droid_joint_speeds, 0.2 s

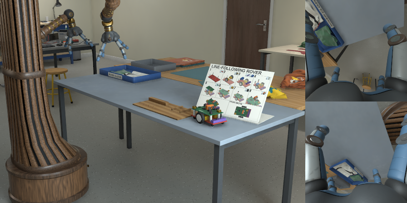R joints 82 81 -133 137 41 -66 -31, 404 -339 1047, 17 0 -99, -18 98 -3, 195, tips 0 -110 179, 146 0 158, 0 110 179, -146 0 157. L joints -13 -14 16 132 4 -104 19, 475 272 1040, 26 0 -97, -91 -33 -25, 195, tips 0 110 179, 145 0 158, 0 -110 179, -146 0 158. Torso joints 614. Base. Camera -1114 -2597 1467, 61 74 -27, 77 -64 -1

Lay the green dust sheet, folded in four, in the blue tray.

[0.02, 0.00, -0.01, 0.02, -0.04, 0.01, 0.01, 0.00, 0.000, 0.000, 0.000, 0.000, 0.000, 0.000, 0.000, 0.000, 0.000, 0.000, 0.000, 0.000, 0.03, -0.06, -0.01, 0.05, 0.04, 0.03, 0.09, 0.00, 0.000, 0.000, 0.000, 0.000, 0.000, 0.000, 0.000, 0.000, 0.000, 0.000, 0.000, 0.000, 0.000, 0.000, 0.000, 0.00]
